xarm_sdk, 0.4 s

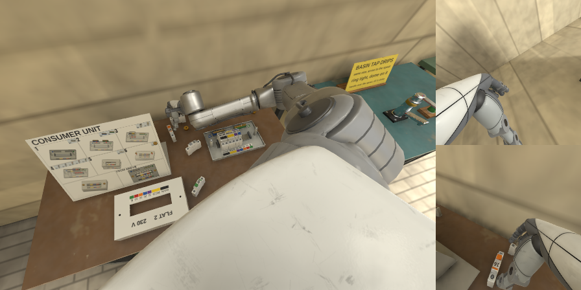R 641 -247 117, 12 35 -93, 95 -31 1, 52, tips 11 4 134, 16 97 135, 7 47 80, -11 43 71. L 379 539 671, 84 -53 7, -54 -84 7, 104, tips 9 10 133, 25 -112 135, 6 -113 135, -11 -113 131. Base. Head -43 58. Camera 101 -46 759, 38 -36 -85, -69 -73 0
right.set_servo_cartesian([640.6, -247.2, 116.5, 179.6, -22.0, 72.0])
right.set_gripper_position(423)
right.move_thumb(11.0, 4.4, 133.9)
right.move_index(15.8, 96.9, 135.4)
right.move_middle(7.1, 47.4, 80.0)
right.move_ring(-10.7, 43.4, 70.9)
left.set_servo_cartesian([378.7, 538.5, 670.5, 44.5, -84.2, 103.2])
left.set_gripper_position(850)
left.move_thumb(8.8, 9.9, 133.1)
left.move_index(24.9, -112.5, 134.8)
left.move_middle(6.5, -112.5, 135.3)
left.move_ring(-11.4, -113.2, 131.3)
base.move(0.0, 0.0, 0.0)
head.move(-43.3, 58.3)

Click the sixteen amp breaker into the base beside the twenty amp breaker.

right.set_servo_cartesian([641.8, -245.3, 110.0, 179.3, -22.0, 72.1])
right.set_gripper_position(411)
right.move_thumb(11.0, 5.4, 133.9)
right.move_index(15.8, 94.9, 135.4)
right.move_middle(7.1, 47.5, 79.5)
right.move_ring(-10.8, 43.9, 71.1)
left.set_servo_cartesian([378.8, 538.5, 670.5, 43.9, -84.2, 103.8])
